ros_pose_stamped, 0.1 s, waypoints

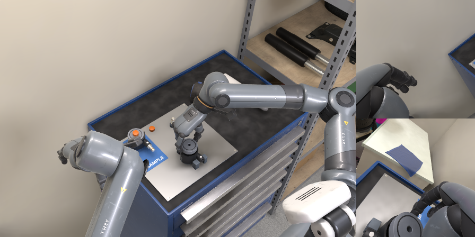R 550 -104 74, 1 1 -100, 14 99 1, 31, tips 17 12 124, 26 74 125, 6 45 63, -14 43 56. L 522 243 286, 0 0 -100, -100 0 0, 96, tips 17 13 122, 29 -106 123, 6 -107 125, -18 -107 121. Base. Camera -6 448 1100, 48 -44 -76, -64 -76 4
right_pose: {position: {x: 0.5501, y: -0.1039, z: 0.0745}, orientation: {x: 0.070, y: 0.998, z: 0.003, w: 0.006}}
right_gripper: {position: 0.0311}
right_thumb: {thumb_x: 0.0168, thumb_y: 0.0119, thumb_z: 0.1235}
right_index: {index_x: 0.0260, index_y: 0.0739, index_z: 0.1246}
right_middle: {middle_x: 0.0056, middle_y: 0.0451, middle_z: 0.0634}
right_ring: {ring_x: -0.0135, ring_y: 0.0427, ring_z: 0.0563}
left_pose: {position: {x: 0.5224, y: 0.2427, z: 0.2857}, orientation: {x: 0.707, y: -0.707, z: 0.000, w: 0.000}}
left_gripper: {position: 0.0960}
left_thumb: {thumb_x: 0.0169, thumb_y: 0.0127, thumb_z: 0.1220}
left_index: {index_x: 0.0291, index_y: -0.1060, index_z: 0.1235}
left_middle: {middle_x: 0.0056, middle_y: -0.1069, middle_z: 0.1246}
left_ring: {ring_x: -0.0180, ring_y: -0.1070, ring_z: 0.1210}
base: {forward: 0.0000, left: 0.0000, turn_left: 0.000}

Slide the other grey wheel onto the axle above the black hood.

right_pose: {position: {x: 0.5499, y: -0.1038, z: 0.0727}, orientation: {x: 0.076, y: 0.997, z: 0.003, w: 0.004}}
right_gripper: {position: 0.0156}
right_thumb: {thumb_x: 0.0189, thumb_y: 0.0335, thumb_z: 0.1205}
right_index: {index_x: 0.0240, index_y: 0.0539, index_z: 0.1196}
right_middle: {middle_x: 0.0056, middle_y: 0.0451, middle_z: 0.0633}
right_ring: {ring_x: -0.0134, ring_y: 0.0427, ring_z: 0.0563}
base: {forward: 0.0002, left: 0.0000, turn_left: 0.000}
